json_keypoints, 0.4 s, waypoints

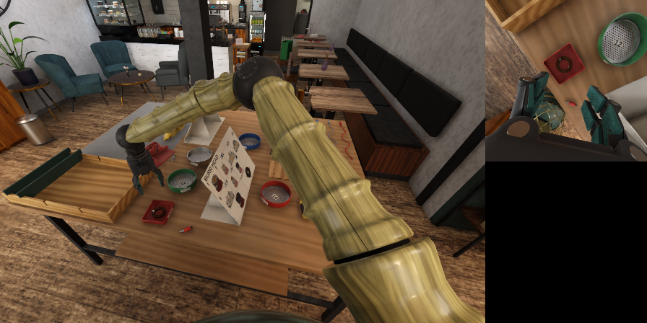R 789 183 212, -1 0 -100, 28 -96 0, 70. Base. Head -16 40. Camera 132 -23 818, 74 -21 -64, -27 -96 0
{"arm": {"points": [790.0, 183.1, 331.6, 776.5, 225.8, 211.5, 801.9, 139.6, 211.6]}, "base": [0.0, 0.0, 0.000], "head": [-0.278, 0.698]}

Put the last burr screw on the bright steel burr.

{"arm": {"points": [797.1, 219.0, 183.4, 783.7, 261.7, 63.3, 810.7, 176.0, 63.4]}, "head": [-0.277, 0.697]}
